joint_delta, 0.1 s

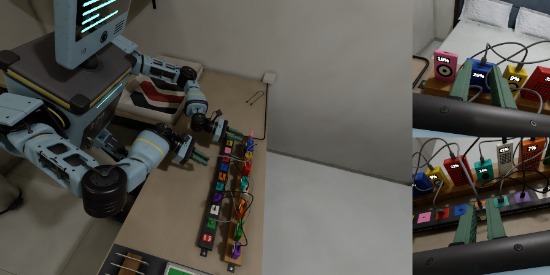R joints 122 23 -110 117 20 -86 -72, 580 -63 129, 90 0 -44, 0 -100 0, 14. L joints 97 31 -89 96 -14 -67 -85, 701 131 116, 99 1 -15, 1 -100 0, 26. Torso joints 381. Base. Camera 637 -519 767, -10 67 -73, 97 24 9

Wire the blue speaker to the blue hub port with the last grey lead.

R500500500500500499500486 L506557495610519448489500
